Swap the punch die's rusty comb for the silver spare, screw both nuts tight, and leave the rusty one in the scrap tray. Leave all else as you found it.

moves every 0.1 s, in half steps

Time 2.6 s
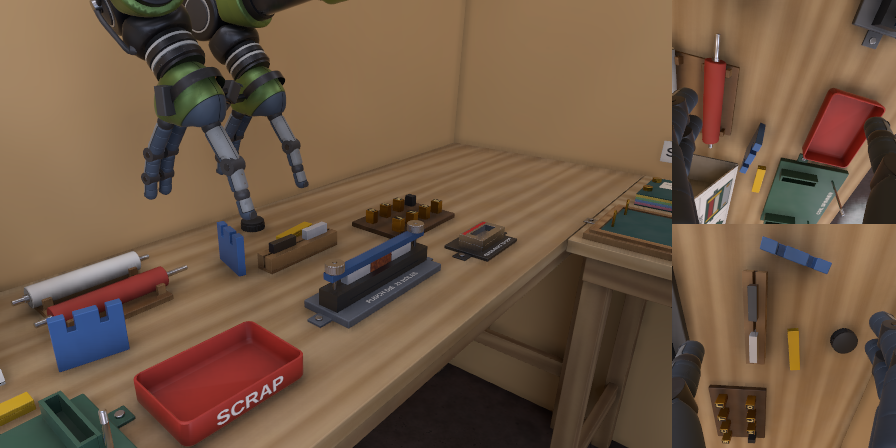C522 R473555444500600500416500554126t500425646i512574647m488574647e526469410 L460550399500600500584500446126t500575645i512426647m488426647e489469337

R502496498 L501498496
B498497498
B492488493
B483475487
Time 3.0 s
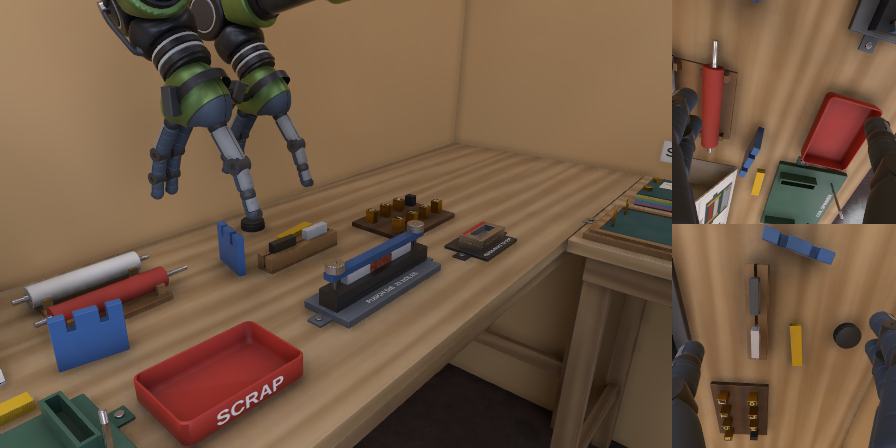C522 R476555447501600500416501555126t500425646i512574647m488574647e529469411 L463550401501600500584500445126t500575645i512426647m488426647e491469339

B475463481
L517494506 B470455476
R517496504 B466451473
B465449473
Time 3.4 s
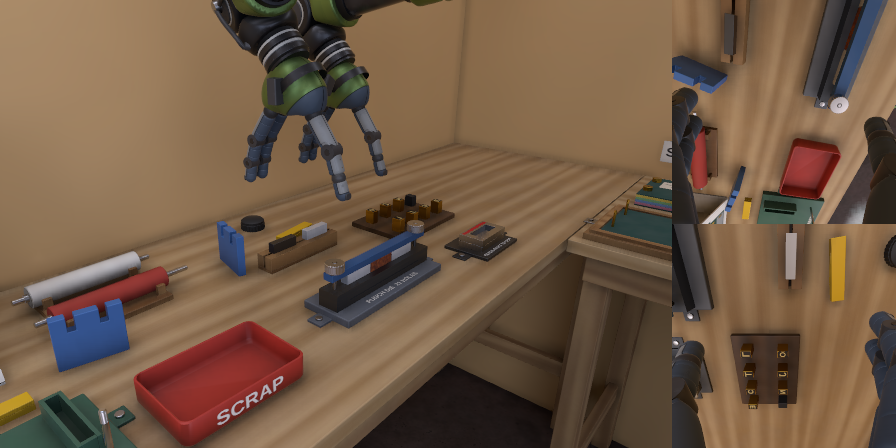C522 R509555463500600500420500561126t500425646i512574647m488574647e555469422 L492550418500600500580500439126t500575645i512426647m488426647e512470352

R499498494 B467451474
B471457477
B477467481
B484477487
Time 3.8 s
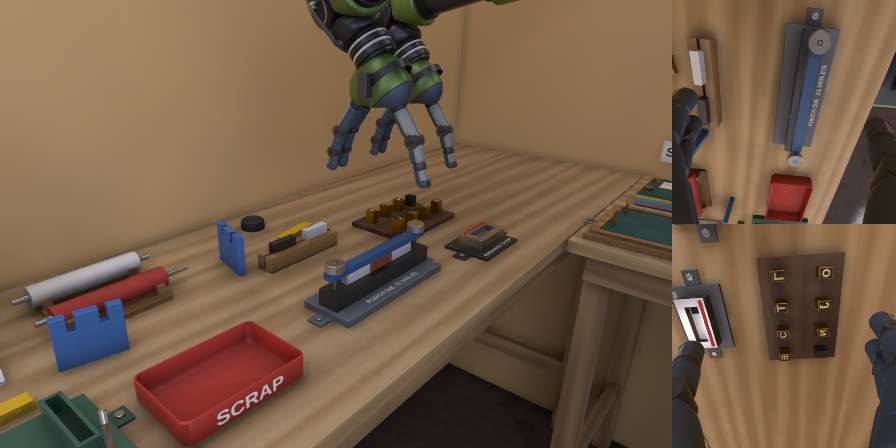C522 R537555474500600499424500565126t500425646i512574647m488574647e582468431 L517550431500600500576500435126t500575645i512426647m488426647e534469364

B493489493
hold
hold
hold
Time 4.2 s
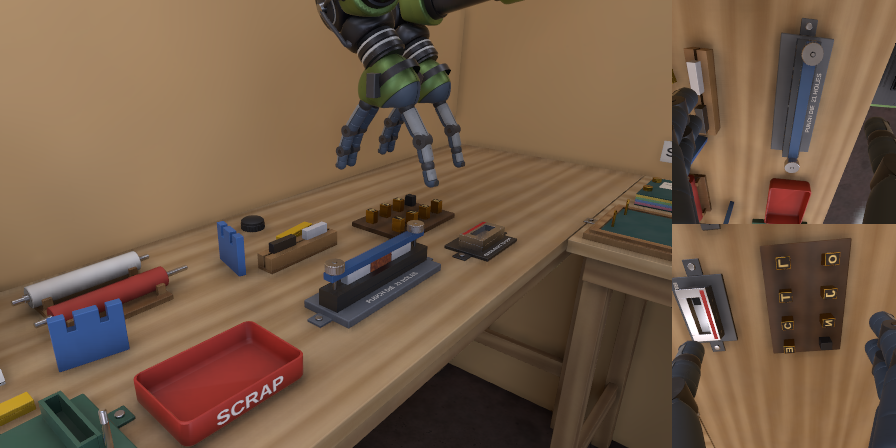C522 R538555474501600500425501566126t500425646i512574647m488574647e586468433 L518550431500600500575500434126t500575645i512426647m488426647e538469366

hold
hold
hold
hold
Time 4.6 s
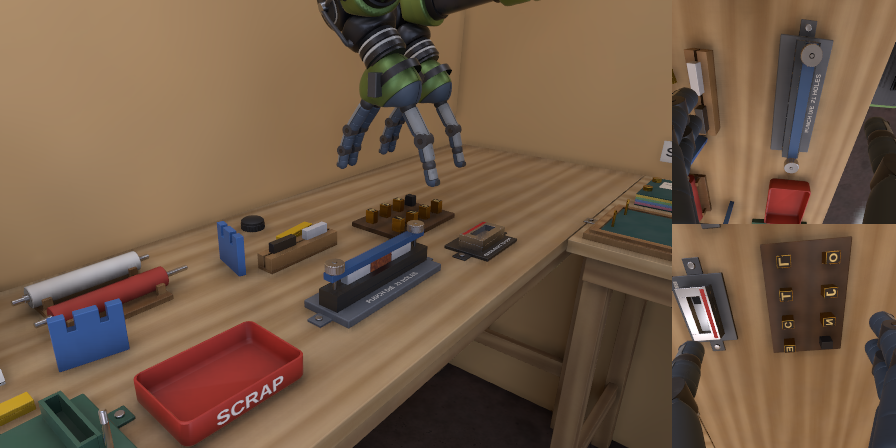C522 R539555475500600500425500566126t500425646i512574647m488574647e587469432 L519550432500600500575500434126t500575645i512426647m488426647e538469366

hold
hold
R496496482497536494500t500502500i500498500m500498500 L474502501511540509500t500497500i500503500m500503500
R496494470492570487500t500511500i500489500m500489500 L456502506522578515500t500489500i500511500m500511500
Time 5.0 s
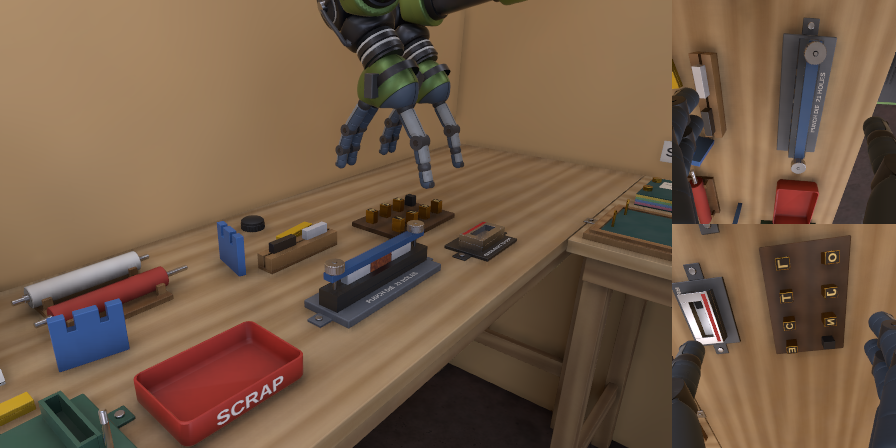C522 R538555474502600499432502573126t500427646i512572647m488572647e586468433 L517550432498600503568504426126t500573646i512428647m488428647e538469366

R498492466492584485500t500512500i500488500m500488500 L454502502524598517500t500488500i500512500m500512500
R500492468492574485500t500511499i500489499m500489499 L467500492516592514500t500489500i500511500m500511500
R501492474496562486500t500510499i500490499m500490499 L474498485509584511500t500489500i500511500m500511500
R499494476496556488500t500511500i500489500m500489500 L479498480505580509500t500489500i500511500m500511500
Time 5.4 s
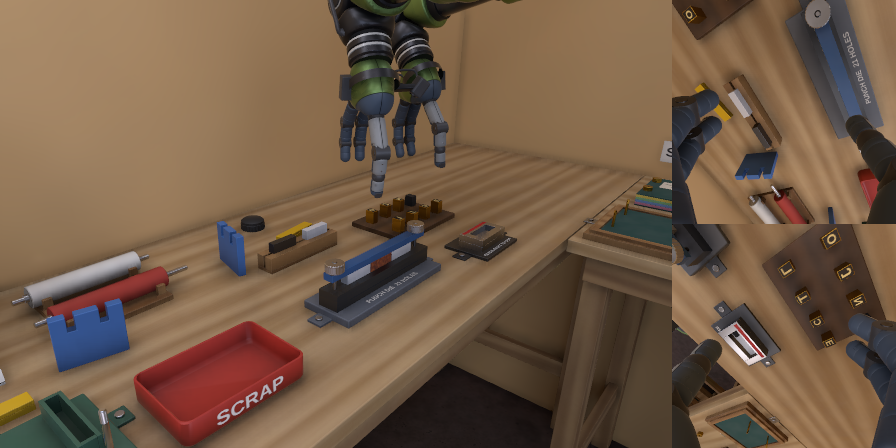C522 R538554469509599493470510595097t500442645i512556646m488556646e586467435 L510550432496599516519516403097t500558646i512444647m488444647e541474362

R499494476504554498500t500512500i500488500m500488500 L485496474501576508500t500489500i500511500m500511500
R502492471509554507500t500512500i500488500m500488500 L493496465497572508500t500489500i500511500m500511500
R506490469516554512500t500512500i500488500m500488500 L503496459495568509500t500489500i500511500m500511500
R508488467516556514500t500512500i500488500m500488500 L508494455491568507500t500489500i500511500m500511500
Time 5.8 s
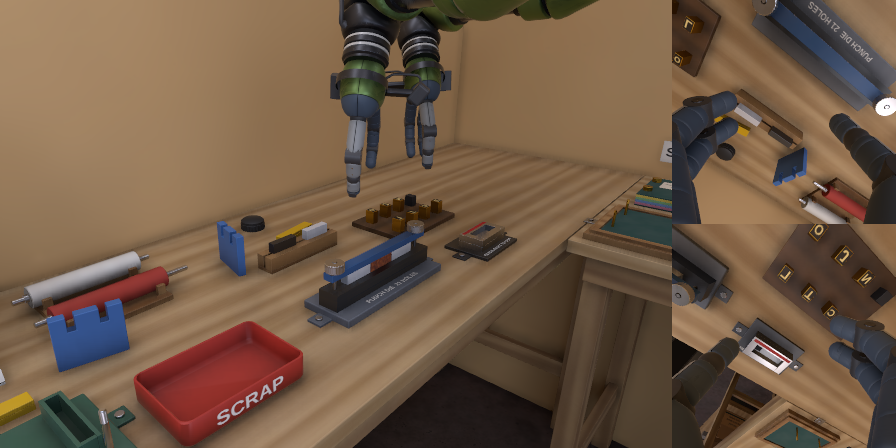C522 R538553465504600496501504600068t500457645i512542647m488542647e595477427 L509550427498599516476515404070t500544646i512457647m488457647e545480355

R505488463513570510500t500512500i500488500m500488500 L513492446481576507500t500489500i500512500m500512500
R501490460507588505500t500512500i500488500m500488500 L514492440472586504500t500488500i500512500m500512500
R496490456502602502500t500504500i500497500m500497500 L507494443474602503500t500495500i500503500m500503500
R496490454500608500500t500515496i500488498m500488498 L494496450482612502500t500490498i500508499m500508499
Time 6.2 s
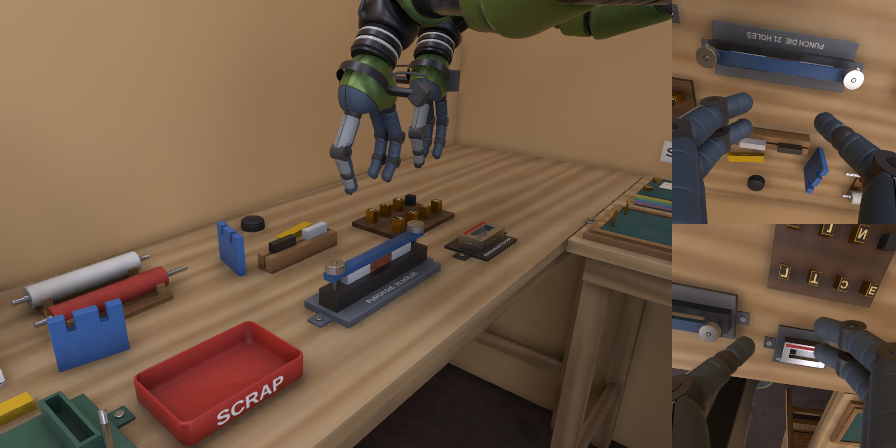C522 R538552458501600500551500586046t500468645i512531647m488531647e608487416 L511549417501600503430502429049t500533646i512467647m488467647e550485348

R498490452500610500500t500502500i500499500m500499500 L482498454490622503500t500496500i500504500m500504500
R498490450500610502500t500514497i500489498m500489498 L478496456496626502500t500490498i500508499m500508499
R498490450500610502500t500498502i500501501m500501501 L478496454498628502500t500478492i500517495m500517495
R498488450500608502500t500497501i500501501m500501501 L478496456500626502500t500495499i500505499m500505499
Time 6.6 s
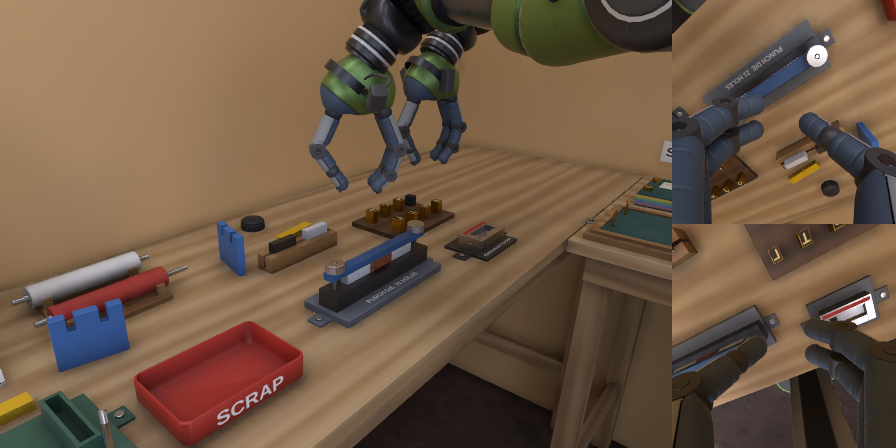C522 R537550450501600500593499538032t500476645i512525646m488525646e619493403 L507549410501600499400501495019t500516641i512480644m488480644e554492332

R498488452500606502500i500503501m500503501 L478498456500626502500t500508502i500496501m500496501
R496490452500598502500 L477496459502622500500
R496490452500576502500 L474496457502596502500
R496490454500550502500 L474496457502564502500
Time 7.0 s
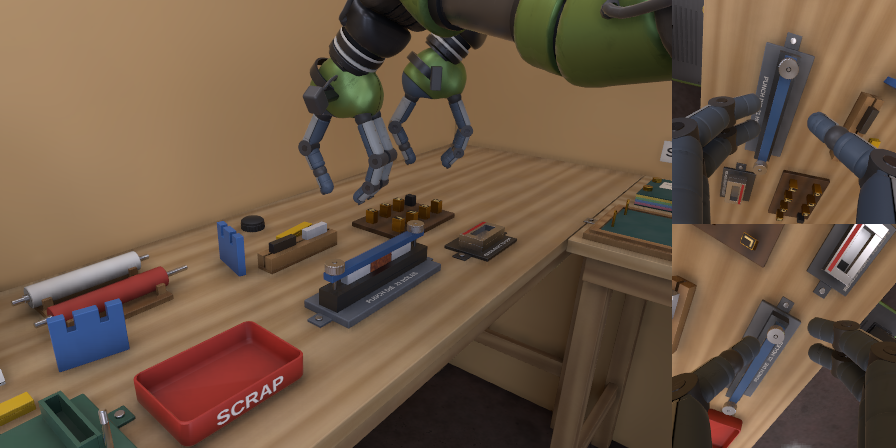C522 R536549442500600500599500485038t500472645i512527647m488527647e627495395 L503548403500600500418501557038t500528645i512473646m488473646e557495318

R498492468500526502500 L482498468502532502500
R500496484 L492498483
hold
hold
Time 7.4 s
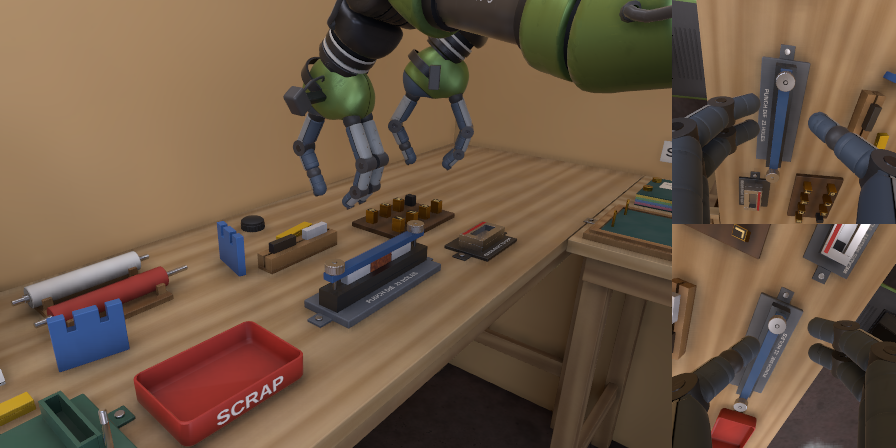C522 R536548440499600500597501477038t500472645i512527647m488527647e629496393 L501548400500600500424500564038t500528645i512473646m488473646e559495314

hold
hold
R502498498
R503498496 L503498496
L505498495
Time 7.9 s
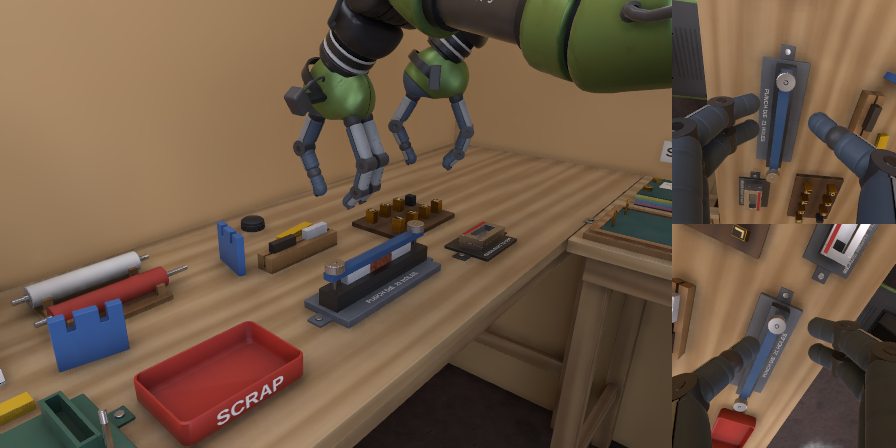C522 R536548439499600500597501477038t500472645i512527647m488527647e629496393 L501548400500600500423500564038t500528645i512473646m488473646e559495314

R504498498
hold
hold
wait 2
B499507497
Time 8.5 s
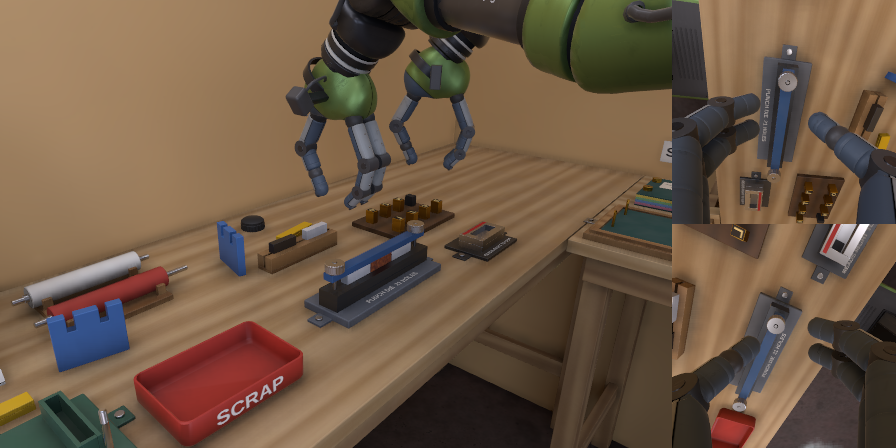C522 R536548439499600500597501477038t500472645i512527647m488527647e629496393 L502548400500600500423500564038t500528645i512473646m488473646e559495314

B497516494
R499498494500500498500 L499500496500502500500 B496520493
B497512496
hold
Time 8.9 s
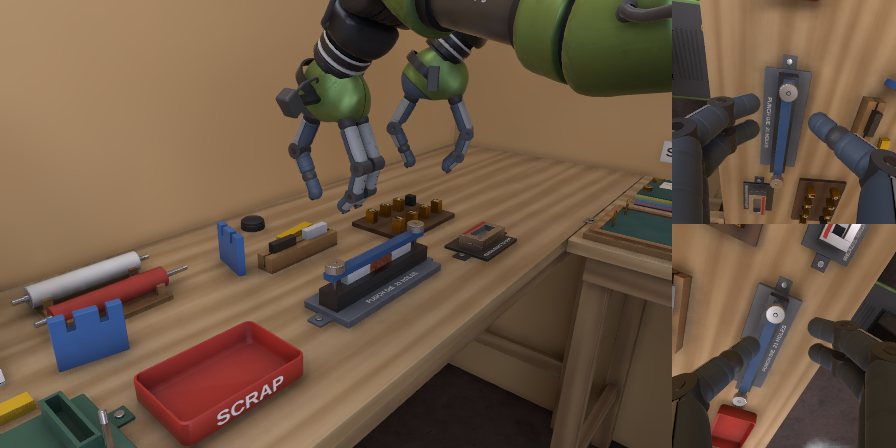C522 R534548434500600500597500476038t500472645i512527647m488527647e627496387 L499548396500600500425500566038t500528645i512473646m488473646e555495309

hold
L507498511
hold
hold
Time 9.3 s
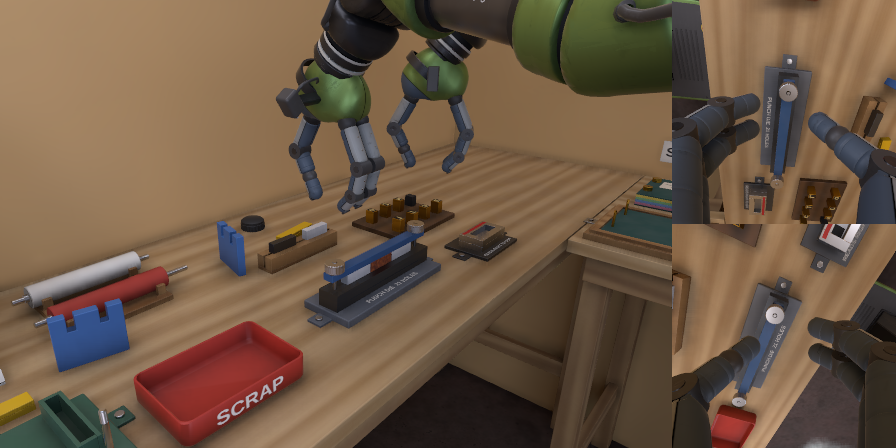C522 R535548436500600499597500476038t500472645i512527647m488527647e627496388 L500548397500600500425500566038t500528645i512473646m488473646e555495310

hold
R499496492
hold
hold
